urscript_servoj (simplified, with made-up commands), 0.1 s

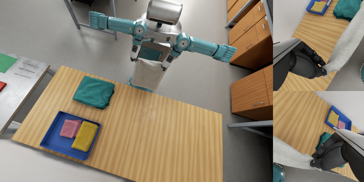R joints 131 31 -83 123 110 -99 106, 320 -87 1222, -29 6 -96, 93 -21 -29, 1, tips 14 34 126, 20 50 125, 4 50 125. L joints 138 44 -90 127 113 -87 66, 316 132 1228, -28 9 -96, -91 29 29, 2, tips 14 -35 126, 22 -53 126, 3 -51 126. Torso joints 345. Base. Camera 830 26 1887, -37 -4 -93, -30 95 7
right: servoj([2.2818, 0.5331, -1.4556, 2.1401, 1.9138, -1.7318, 1.8452])
right: rq_move(253)
right: set_thumb([0.014, 0.034, 0.126])
right: set_index([0.020, 0.050, 0.125])
right: set_middle([0.004, 0.050, 0.125])
left: servoj([2.4025, 0.7746, -1.5790, 2.2125, 1.9757, -1.5160, 1.1541])
left: rq_move(249)
left: set_thumb([0.014, -0.035, 0.126])
left: set_index([0.022, -0.053, 0.126])
left: set_middle([0.003, -0.051, 0.126])
set_torso([0.345])
set_base([0.000, 0.000, 0.0000])

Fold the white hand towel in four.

right: rq_move(255)
right: set_thumb([0.016, 0.053, 0.120])
right: set_index([0.020, 0.039, 0.122])
right: set_middle([0.005, 0.046, 0.124])
left: rq_move(255)
left: set_thumb([0.017, -0.055, 0.119])
left: set_index([0.021, -0.042, 0.121])
left: set_middle([0.004, -0.045, 0.123])
